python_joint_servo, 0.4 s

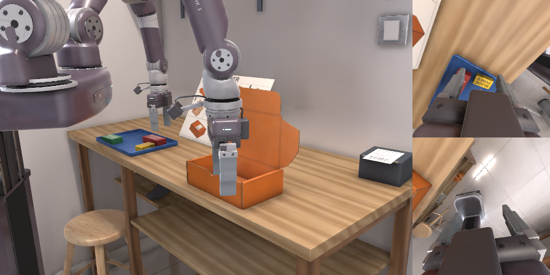R joints 9 21 45 96 1 18 -9, 389 -240 163, -1 0 -100, -1 -100 0, 94. L joints 57 37 42 86 3 16 -94, 261 488 103, 0 -2 -100, -56 -83 2, 72. Torso joints 851. Base. Camera 292 -905 428, 10 96 -26, 99 -11 -3
right.servo_j([0.160, 0.373, 0.785, 1.672, 0.010, 0.318, -0.163])
right.gripper.move(0.094)
left.servo_j([0.988, 0.643, 0.724, 1.508, 0.048, 0.282, -1.633])
left.gripper.move(0.072)
torso.move(0.851)
base.move(0.000, 0.000, 0.000)

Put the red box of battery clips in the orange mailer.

right.servo_j([0.159, 0.374, 0.784, 1.671, 0.007, 0.318, -0.159])
left.servo_j([1.152, 0.802, 0.608, 1.303, 0.004, 0.435, -2.031])
base.move(0.000, 0.000, -0.001)
